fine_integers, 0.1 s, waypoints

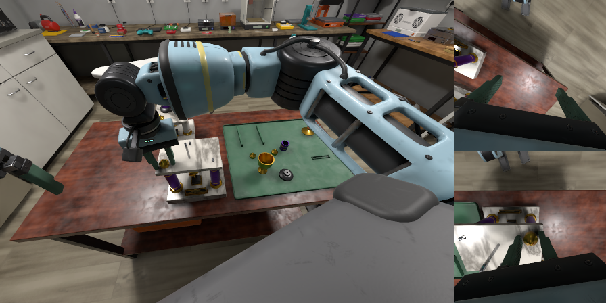R 508 14 177, 0 0 -100, 10 99 0, 34. L 477 265 246, 0 0 -100, 0 100 0, 110. Base. Head -26 49. Camera 207 -34 513, 59 -28 -76, -44 -90 0
50848,1391,17689,-1614,-31360,-39,3407,47681,26456,24610,0,31413,2,11000,0,0,0,-4515,8588

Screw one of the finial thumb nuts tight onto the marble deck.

50854,1391,17814,9035,-30076,-37,3406,47632,26483,24589,0,31417,0,11000,38,31,6,-4413,8581
